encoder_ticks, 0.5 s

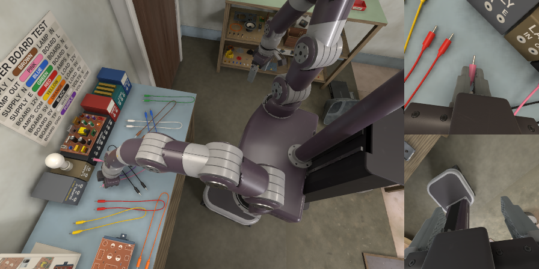R joints 52 0 7 146 0 27 -32, 190 -353 225, 0 0 -100, -34 -94 0, 94. L joints 9 55 31 55 -55 22 87, 614 351 38, 34 37 -86, 73 -68 -1, 11. Torso joints 759. Base. Camera 194 350 872, 15 -42 -90, -92 -39 4
2640,2046,2131,3705,2043,2357,1686,94,2154,2679,2405,2679,1417,2304,3034,11,759,0,0,2048

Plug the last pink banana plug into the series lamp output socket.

2638,2047,2131,3704,2043,2357,1689,94,2156,2621,2312,2821,1535,2244,2758,0,758,0,0,2048
